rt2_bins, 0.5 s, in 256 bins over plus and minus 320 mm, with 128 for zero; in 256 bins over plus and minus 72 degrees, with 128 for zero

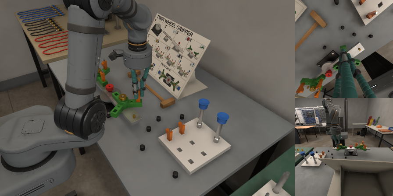R 466 84 983, -2 0 -100, 2 -100 0, 15. Base. Camera 108 -519 1523, 43 65 -63, 83 -56 0

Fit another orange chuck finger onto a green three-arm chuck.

0 128 128 124 128 128 128 241 128 128 128
